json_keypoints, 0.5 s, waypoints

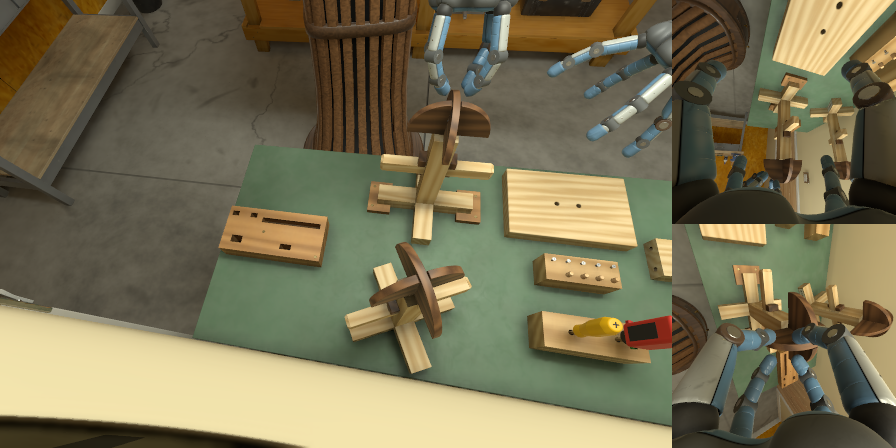R 525 157 357, 51 -6 -86, 47 -82 33, 40, tips 0 -30 179, 30 0 179, 0 30 178, -30 0 178. L 530 442 268, 9 -57 -82, 60 69 -41, 195, tips 0 110 179, 110 0 178, 0 -110 178, -109 0 179. Base. Camera 990 -24 802, -41 -7 -91, 1 100 -8
{"right": {"points": [463.5, 164.0, 459.7, 510.6, 182.0, 346.7, 538.9, 132.5, 366.8], "thumb": [0.0, -29.9, 179.1], "index": [29.8, -0.5, 178.6], "middle": [-0.4, 30.2, 178.5], "ring": [-29.8, 0.1, 178.4]}, "left": {"points": [518.6, 510.3, 366.0, 594.3, 516.6, 223.8, 465.6, 367.9, 311.8], "thumb": [0.0, 110.0, 179.2], "index": [109.7, -0.1, 178.5], "middle": [0.1, -109.7, 178.4], "ring": [-109.4, -0.1, 179.1]}, "base": [0.0, 0.0, 0.000]}

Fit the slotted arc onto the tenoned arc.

{"right": {"points": [444.0, 82.5, 486.6, 485.1, 112.5, 373.7, 525.4, 72.0, 394.0], "thumb": [0.0, -29.8, 179.1], "index": [29.9, -0.3, 178.6], "middle": [-0.1, 31.0, 178.5], "ring": [-29.8, 0.0, 178.4]}, "left": {"points": [518.3, 509.7, 366.4, 594.1, 516.2, 224.2, 465.4, 367.4, 312.0], "thumb": [0.0, 110.4, 179.3], "index": [109.6, -0.1, 178.6], "middle": [0.1, -109.6, 178.5], "ring": [-109.3, -0.1, 179.2]}, "base": [0.0, 0.1, 0.000]}
